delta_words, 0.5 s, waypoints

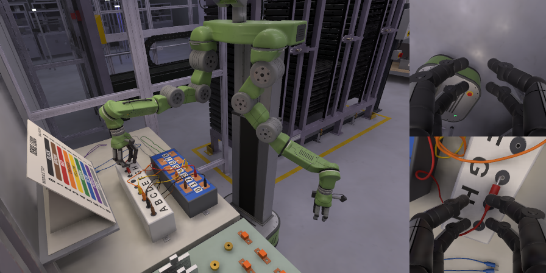R -392 629 920, 9 99 -6, -55 0 -84, 19, tips 19 -18 147, 18 18 147, -18 18 147, -18 -18 146. L 492 917 821, 1 100 0, -35 0 -94, 24, tips 18 20 146, 18 -20 147, -18 -20 147, -18 20 147. Base. Camera 1586, -3 49 87, 100 6 0

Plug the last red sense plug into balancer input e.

R right 8 up 3 away 2 tipaway 2 ccw 38 tipleft 6t500500500i500500500m500500500r500500500 L right 0 tipaway 0 close 1i500500500m500500500r500500500 B500500500
